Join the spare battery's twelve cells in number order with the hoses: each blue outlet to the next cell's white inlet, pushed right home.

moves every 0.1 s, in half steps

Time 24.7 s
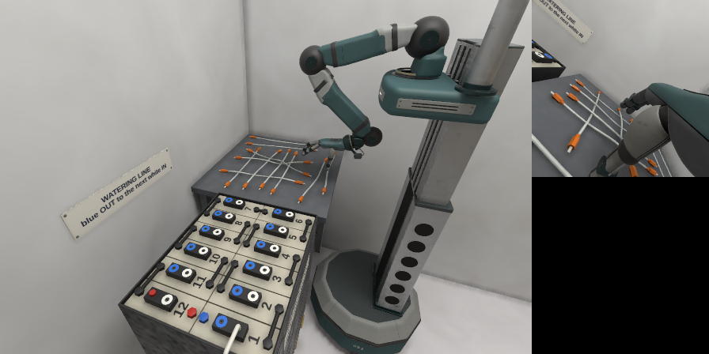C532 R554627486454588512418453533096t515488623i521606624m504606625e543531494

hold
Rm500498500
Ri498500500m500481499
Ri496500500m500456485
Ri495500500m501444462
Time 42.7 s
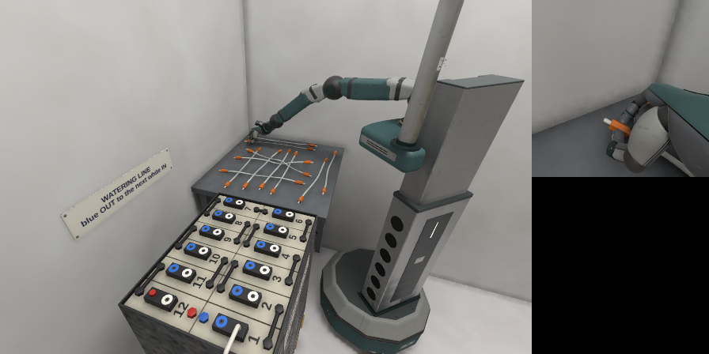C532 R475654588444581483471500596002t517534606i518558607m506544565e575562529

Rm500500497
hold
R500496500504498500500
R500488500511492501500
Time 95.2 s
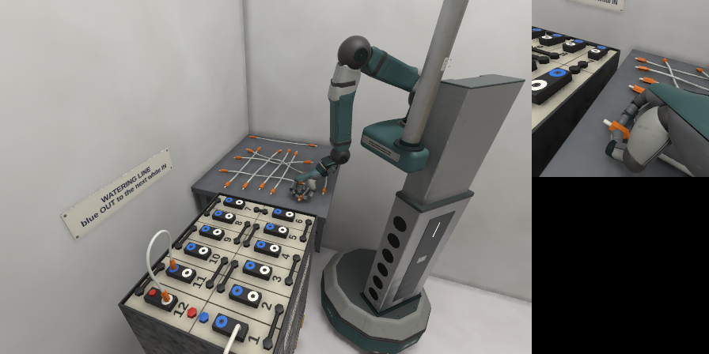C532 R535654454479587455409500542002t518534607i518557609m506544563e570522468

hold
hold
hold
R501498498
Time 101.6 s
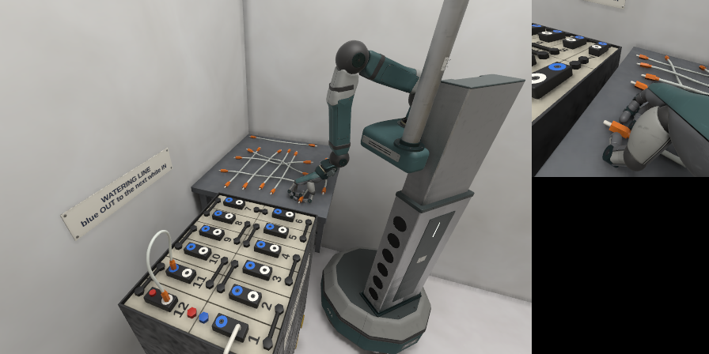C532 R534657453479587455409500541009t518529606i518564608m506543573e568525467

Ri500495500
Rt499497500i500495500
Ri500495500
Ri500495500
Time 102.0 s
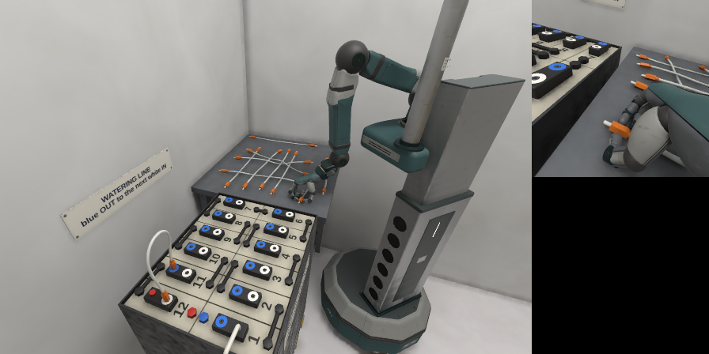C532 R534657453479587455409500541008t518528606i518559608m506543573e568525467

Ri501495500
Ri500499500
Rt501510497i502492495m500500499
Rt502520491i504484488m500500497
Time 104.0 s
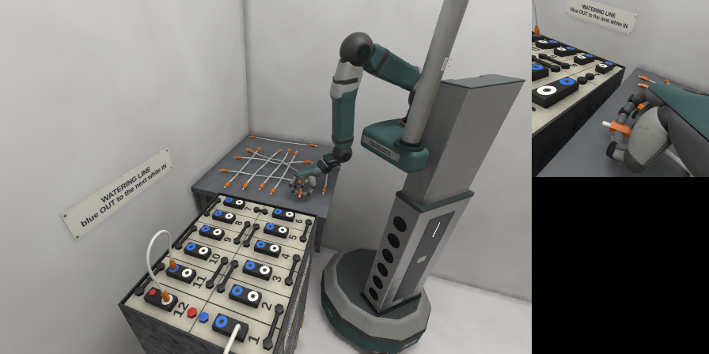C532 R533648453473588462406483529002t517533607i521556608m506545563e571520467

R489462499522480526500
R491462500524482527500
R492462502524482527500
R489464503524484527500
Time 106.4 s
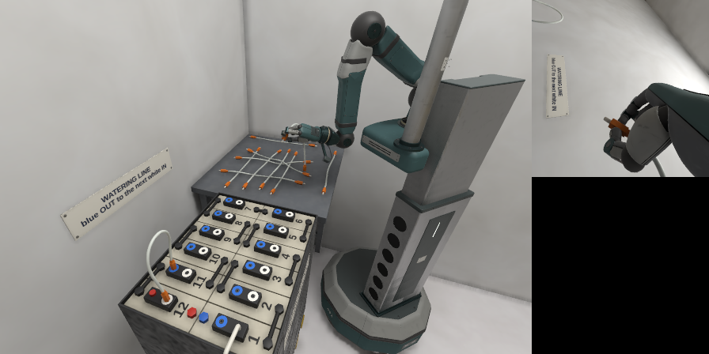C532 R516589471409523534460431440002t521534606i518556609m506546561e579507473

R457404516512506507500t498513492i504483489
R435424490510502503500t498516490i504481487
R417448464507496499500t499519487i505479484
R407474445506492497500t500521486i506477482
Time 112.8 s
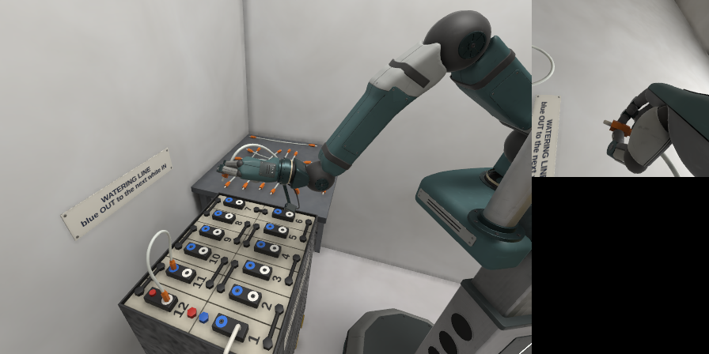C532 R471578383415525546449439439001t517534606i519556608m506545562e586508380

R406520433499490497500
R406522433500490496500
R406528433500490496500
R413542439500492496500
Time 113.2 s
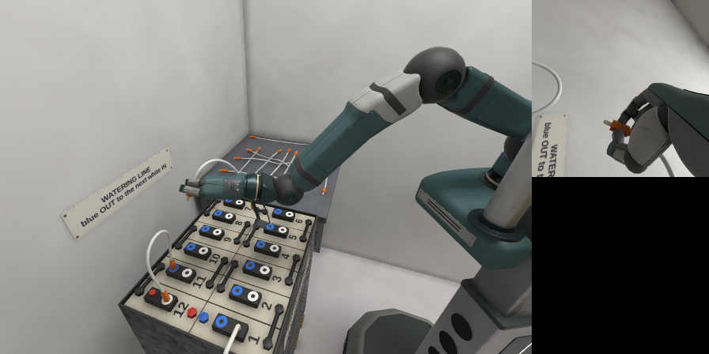C532 R452583371413527541452440436001t517535606i519556608m506545562e578521375

R427564447500494496500
R449586461503496495500
R476604478505498491500
R494612490508500489500
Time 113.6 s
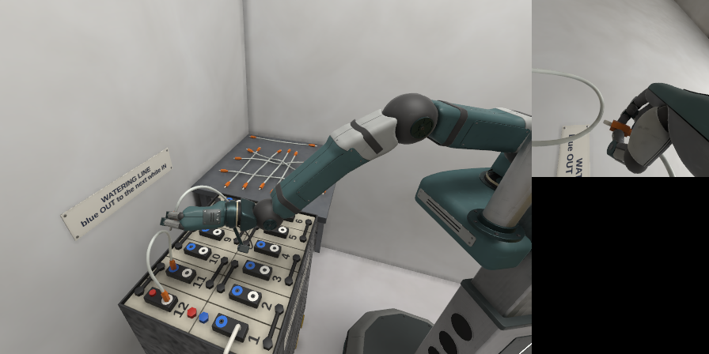C532 R442601365413530539450444434001t517535606i519556608m506545562e571540372

R504616497513500484500
R506608501515500481500
R505592503516500479500
R505568503514500483500
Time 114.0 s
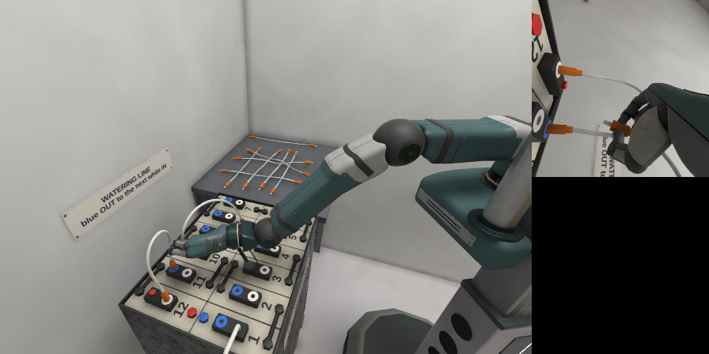C532 R443623365418537543444458428001t517535606i519556608m506545562e569553371

R505548503511500488500
R504528502507500492500t503521485i506476481
Rt503517488i505478484m500501499
Rt502514491i504482487m500501498
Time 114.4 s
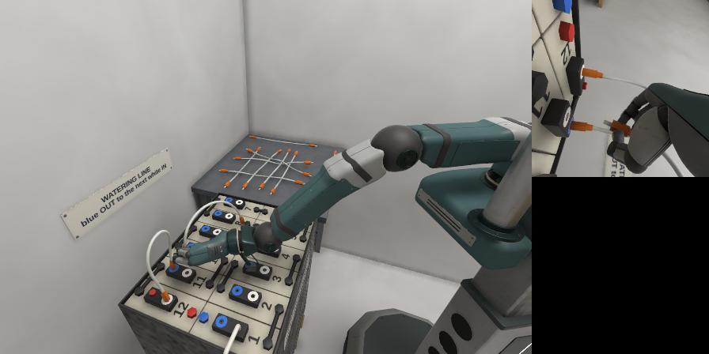C532 R444628365419539544442464427001t517535606i519556608m506545562e569556371

R500498500t501510494i503485491
Rt501508494i503486491
R500502500502500496500t501510493i503485490m500500501
R498510499505500491500
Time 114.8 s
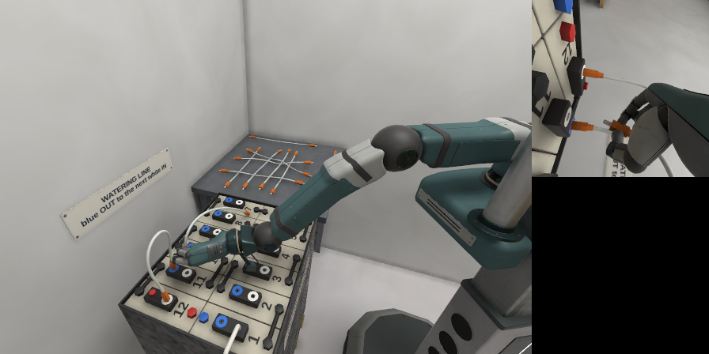C532 R444628365420540544442465426002t518534606i519556608m506546561e569556371

R497520496508498486500i503485491
R497530496513498480500t500509494i502487492
R497532496515496476500m500500501
R497528496512496477500t501512493i503484490
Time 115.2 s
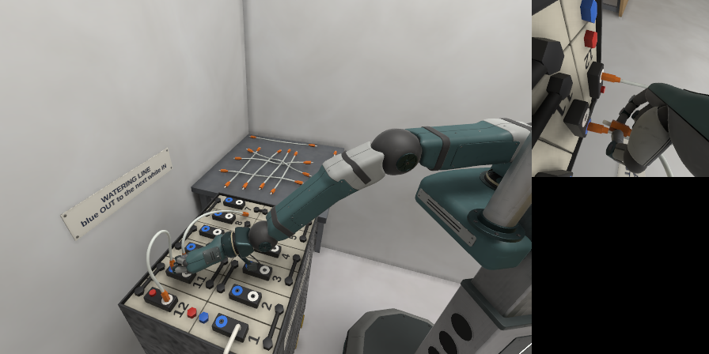C532 R443634365425547547439480423002t517534606i520556608m506546562e569558371

R497522496510498482500t501515491i502482488
R498516499507498488500
R500510500504498493500t501511493i503485491m500500499
Rt501509494i502487492
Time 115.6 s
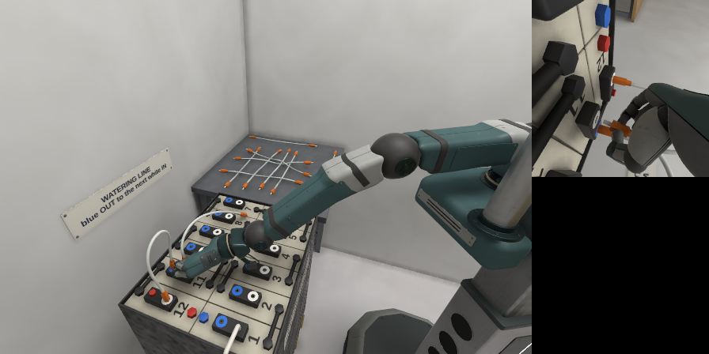C532 R443638365428551548439488421002t517534606i519556608m506546562e569560371

hold
Rm500500501
hold
R500500500501500498500
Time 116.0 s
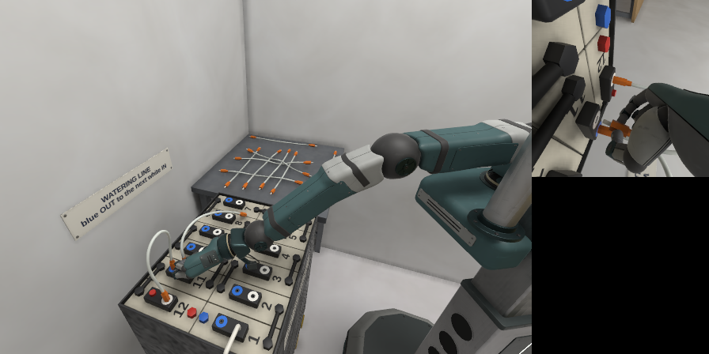C532 R443638365428551548439488421002t518534606i520556608m506546562e569560371

R499504502505498496500
R496508503505498496500
R497508501
R500508500
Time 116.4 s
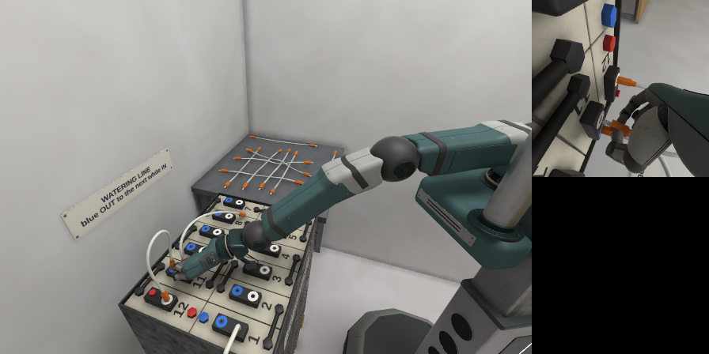C532 R442639365429551548440491421002t518534606i520556608m506546563e569562371

R501508498
R500508500
R500508500
R502506501t501511493i502485491
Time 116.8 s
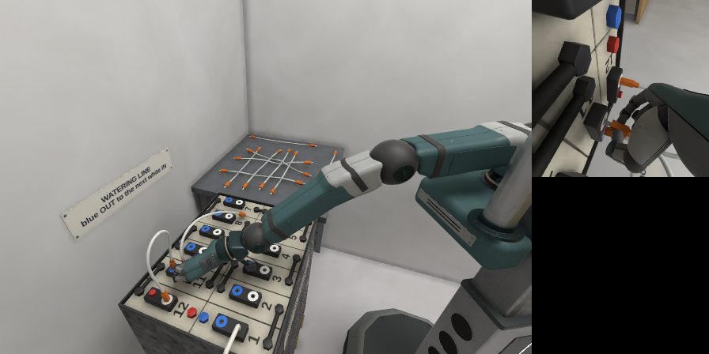C532 R442641365429551548440491421002t518534606i520556608m506546563e569564371

hold
Rt501513492i503483489
Rt501516490i504481487
Rt502519488i505479485
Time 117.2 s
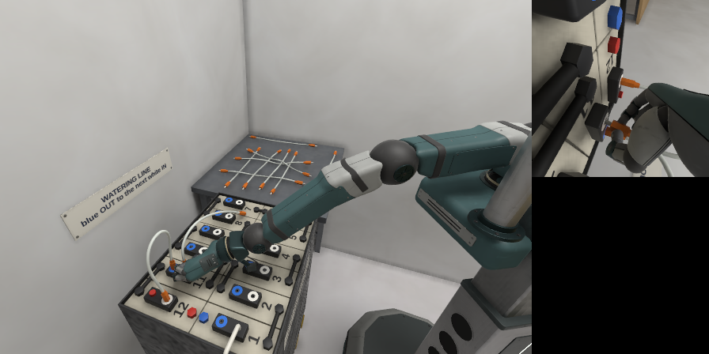C532 R442641365429551548440491421002t518534606i519556608m506546563e569564371

R501502498505498496500t503522485i506476481
R502504496509496487500t503523484i506475480
R503506495511494483500
R502508496
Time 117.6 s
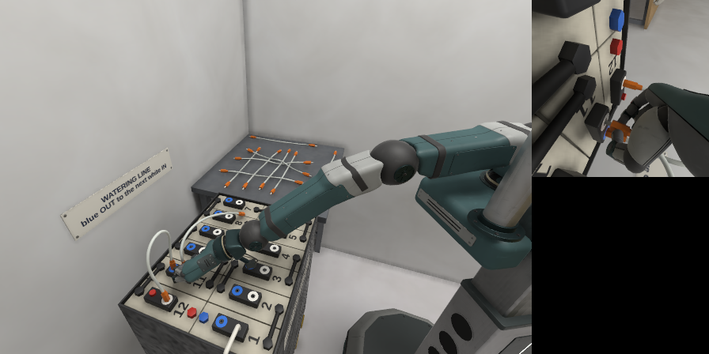C532 R442641364432553550441500419002t518534606i518556608m506546563e569564370

R504512497
R507516499
R509520500
R509524500501500498500
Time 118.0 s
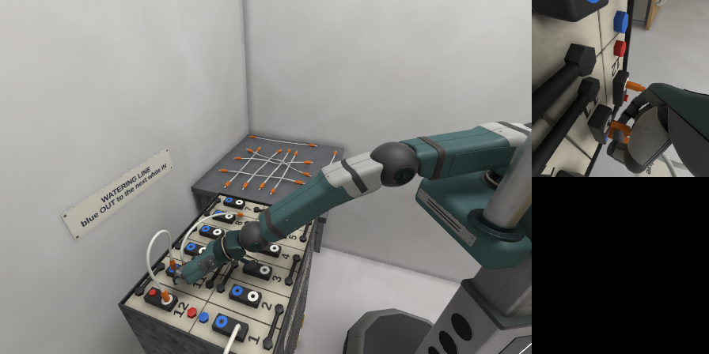C532 R442642364431553550441500419002t517535606i518557609m506546563e569565370

R509524500
R509526500
R508528502
R508530502
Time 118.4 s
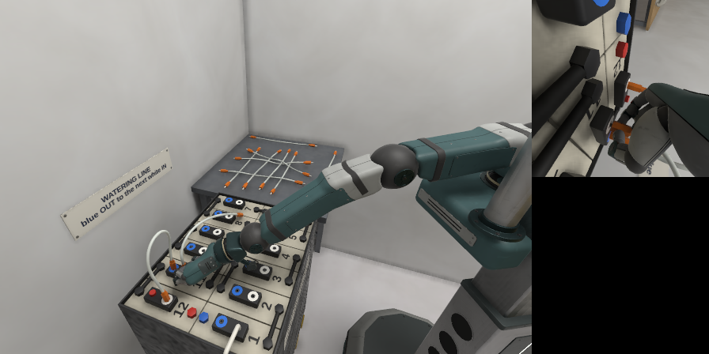C532 R443643364431553550441500419002t516535606i518557609m506546563e569567370

R508532502
hold
hold
R504512500
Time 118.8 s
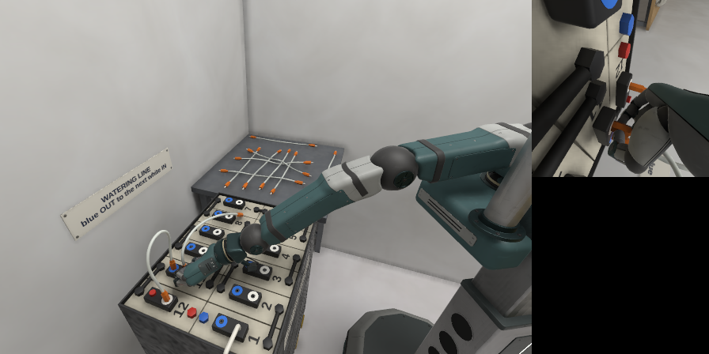C532 R443644364431553550441500419002t516535606i518557609m506546563e569568370

R502502501
R502500501
R502500501
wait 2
Rt502513493i503486491
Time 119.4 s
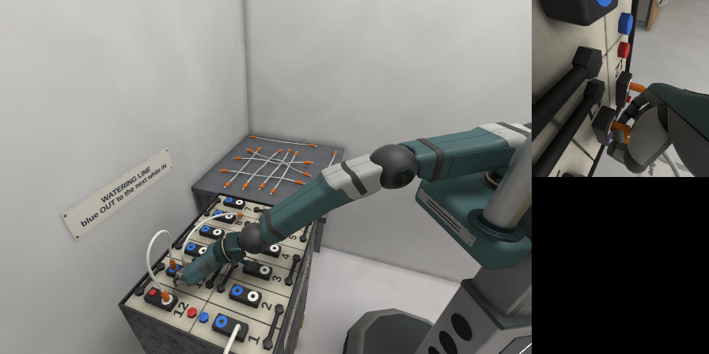C532 R443644364432554550441501419002t517535606i518557609m506546563e569567370

Rt499500500i500499500
Rt500498500i500502500
Rt500496500i500503500
Rt500490499i499511498m500499503
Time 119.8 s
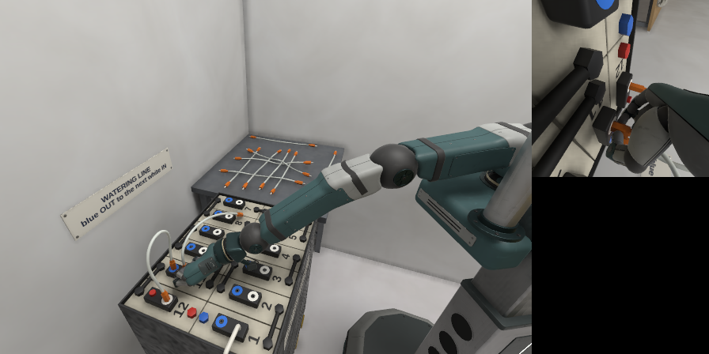C532 R443644364432554550441501419007t517531607i518560609m506546563e569567370

Rt500488500i499512498m500498507
Rt500493500i499509499m500498507
Rt501500500i499502500m500499507
R510494499496502498500i500499500m500500502
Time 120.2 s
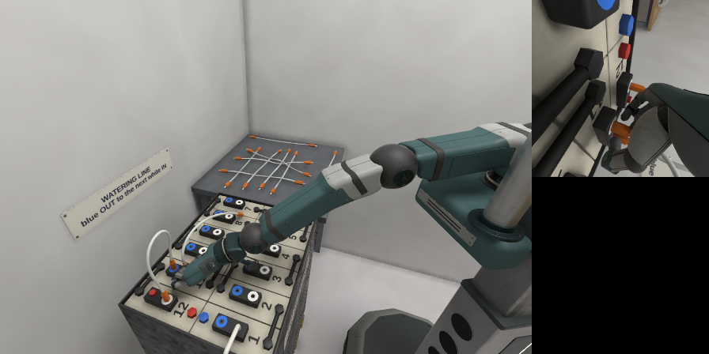C532 R443644364432554550441501419018t517524607i517570608m506543570e569567370

R531486494489504494500m500500503
R556478494483508489500t500501500i500499500m500500504
R580474500477514483500m500500503
R591474508472518480500
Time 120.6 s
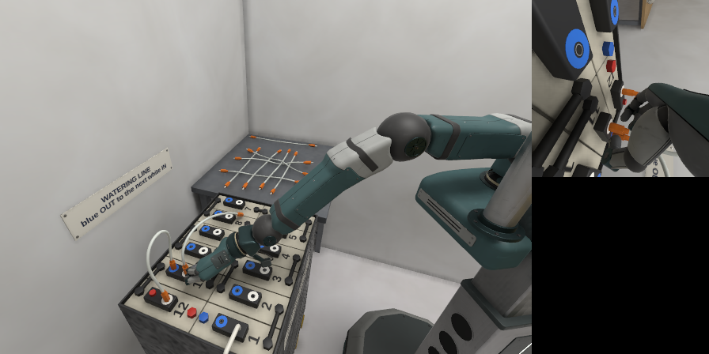C532 R456640363440566546436496423016t517525606i517569608m506543574e569549370

R595476518470522479500
R592478523471524478500
R589480528473524479500
R587480533475526479500
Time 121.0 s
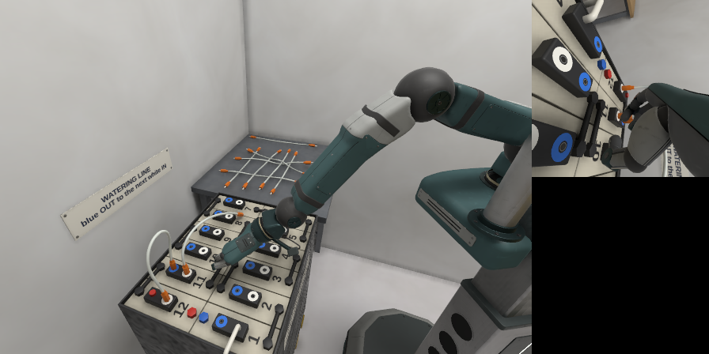C532 R475636367457581540424491436016t517525606i517569608m506543574e574529372

R584482539475528479500
R578482540474528481500
R574482545476530482500
R566480550477532483500
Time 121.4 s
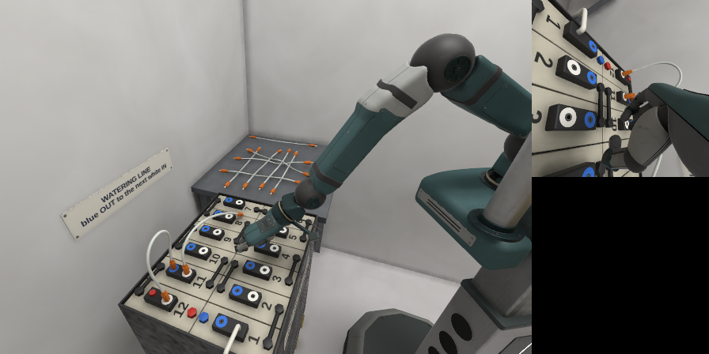C532 R491633375475592531411491455016t517525606i517569608m506543574e580516376

R558480557479532484500
R545480563481534485500
R528478570481534485500
R511478572483534486500
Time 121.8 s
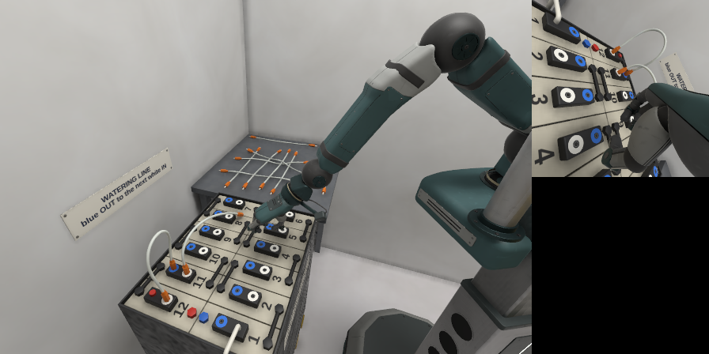C532 R500629387491597522403496478016t517525606i517569608m506543574e585508382

R497480576482534488500
R488480577483536489500
R483480577483536489500
R483482573482534490500
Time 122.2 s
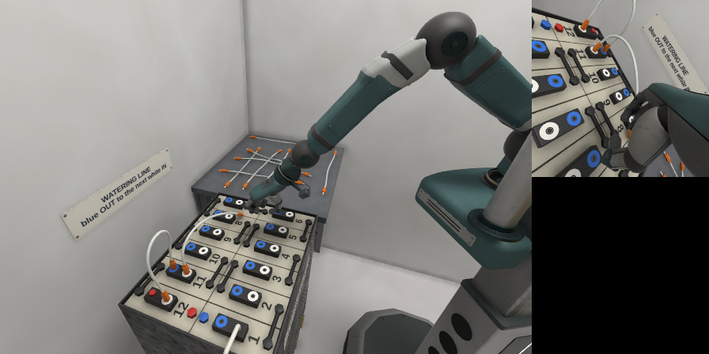C532 R498625401503599510400503503016t517525606i517569608m506543574e586508389

R487482570484532491500
R494482561488528493500
R503484549491522495500
R508490532495514497500
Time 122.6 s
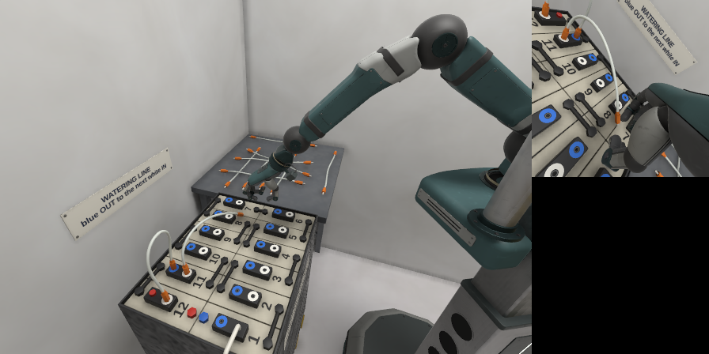C532 R498622412508600500402508521016t517525606i517569608m506543574e587509394

R505494516
hold
R502500501500500500500
R502500501
R497506505497504501500
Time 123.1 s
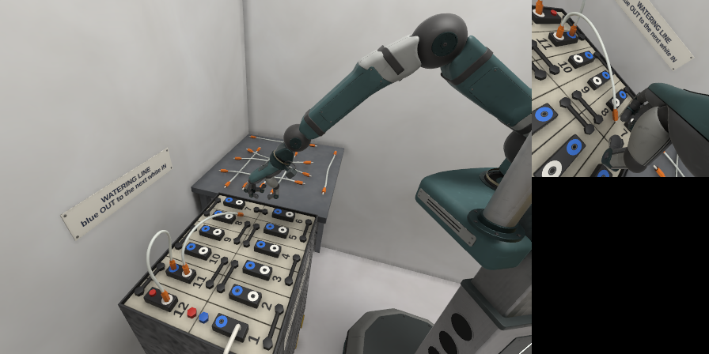C532 R498621413509600499403509522016t517525606i517569608m506543574e587509395

R486514513495510502500
R478526524492516502500
R469534536489522503500
R465538540488528505500
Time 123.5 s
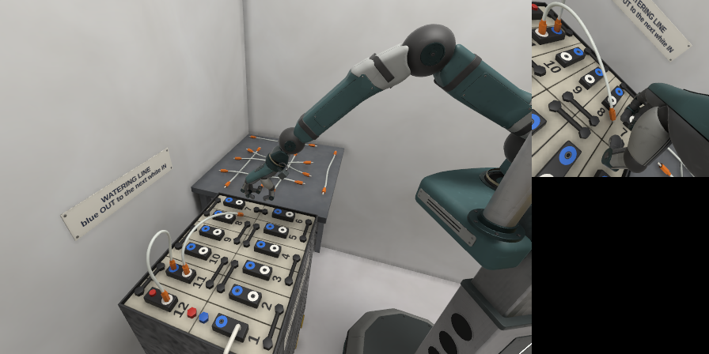C532 R494626417507600493406509532016t517525606i517569608m506543574e584514398

R463540543487530507500
R464540544487530507500
R464542544487530507500
R465542536487526507500
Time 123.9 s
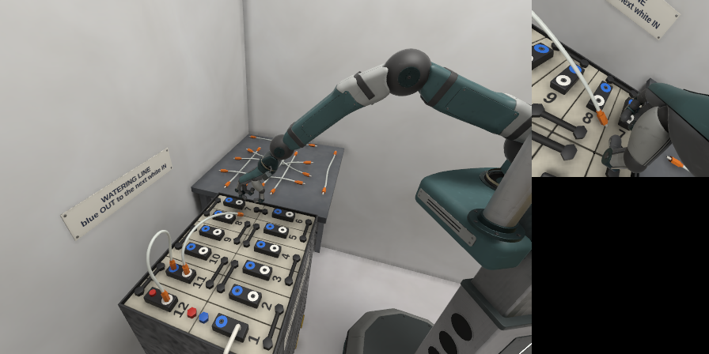C532 R486634426501598482414510550016t517525606i517569608m506543574e579526403

R468542526489522508500
R475536516492518507500
R484530505493512505500
R490518497496506503500
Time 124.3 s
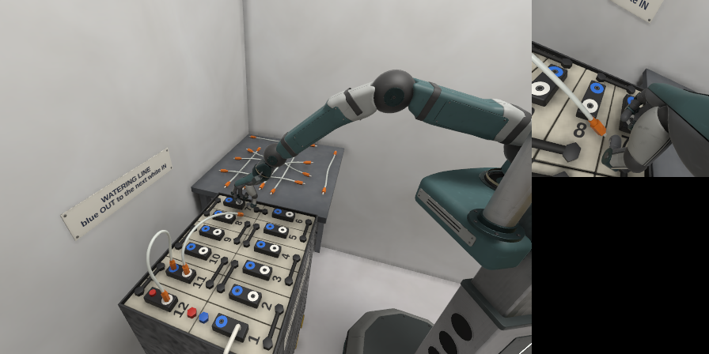C532 R480642429494597476421510560016t517525606i517569608m506543574e576536405

hold
hold
hold
hold
R496512491502498501500
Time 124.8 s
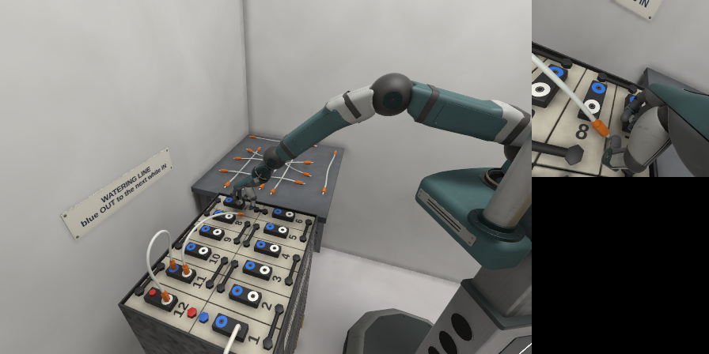C532 R480643428494597476421510561016t517525606i517569608m506543574e575537404

R489522483502494501500
R488526480502494501500
R490524481502496501500
R494516485
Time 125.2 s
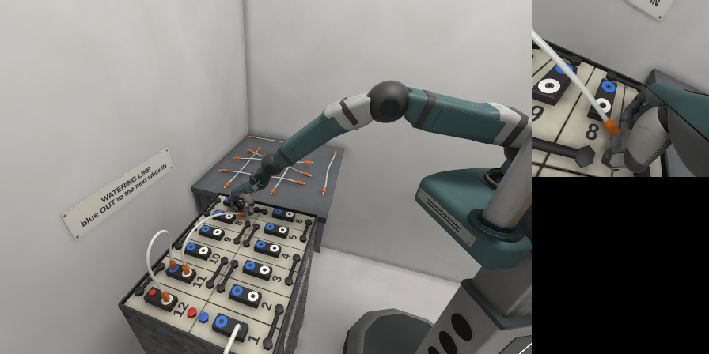C532 R477647425494597476419509558016t517525606i517569608m506543574e574542403

R497512489500498500500
hold
R498502499
hold
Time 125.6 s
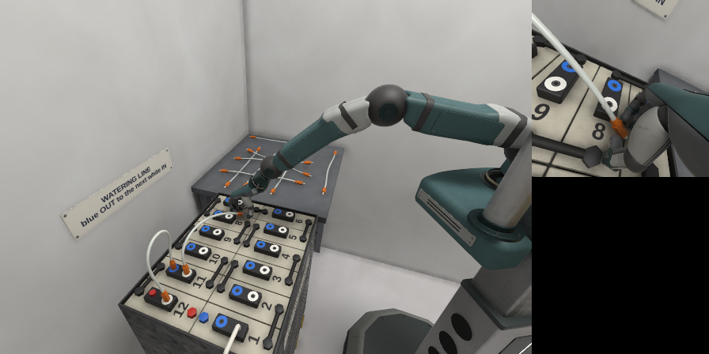C532 R477649424494597476419509558016t517525606i517569608m506543574e573543402

R500500500
Rt500505500i501495500
hold
Ri500495500
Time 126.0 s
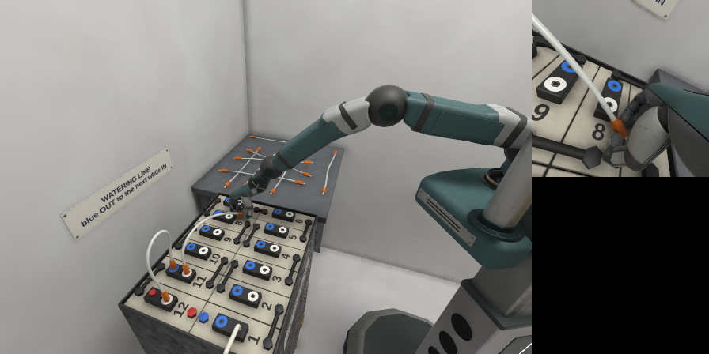C532 R477649424494597476419509558010t517529607i518564608m506543574e573543402

Ri500495500
Rt500501500i500495500
Rt500502500i501495500
Rt500503500i501495500
